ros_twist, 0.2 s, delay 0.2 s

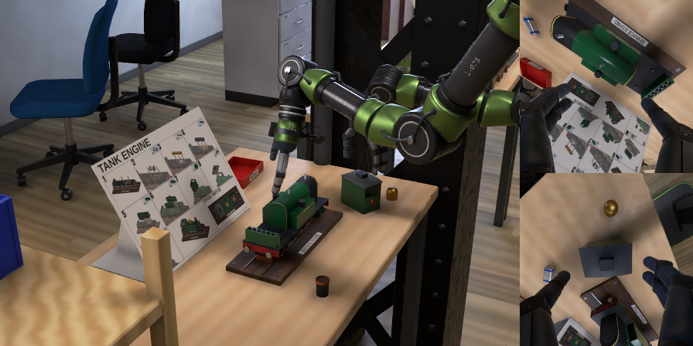R 526 -216 981, 0 0 -100, -89 45 0, 104, tips 0 -62 146, 12 59 147, -12 60 147. L 621 79 1052, 31 -14 -94, -40 88 -27, 100, tips 0 59 145, 12 -58 147, -12 -57 147. Base. Camera -81 1423 1756, 44 -79 -42, -88 -48 -2

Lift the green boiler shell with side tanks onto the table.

right_twist: {linear: {x: 0.000, y: 0.000, z: 0.000}, angular: {x: 0.00, y: 0.00, z: 0.00}}
right_gripper: {position: 0.104}
right_thumb: {thumb_x: 0.000, thumb_y: 0.000, thumb_z: 0.000}
right_index: {index_x: 0.000, index_y: 0.000, index_z: 0.000}
right_middle: {middle_x: 0.000, middle_y: 0.000, middle_z: 0.000}
left_twist: {linear: {x: -0.068, y: -0.030, z: 0.010}, angular: {x: 0.26, y: 0.40, z: -1.50}}
left_gripper: {position: 0.100}
left_thumb: {thumb_x: 0.000, thumb_y: 0.000, thumb_z: 0.000}
left_index: {index_x: 0.000, index_y: 0.000, index_z: 0.000}
left_middle: {middle_x: 0.000, middle_y: 0.000, middle_z: 0.000}
cmd_vel: {linear: {x: 0.000, y: 0.000}, angular: {z: 0.00}}
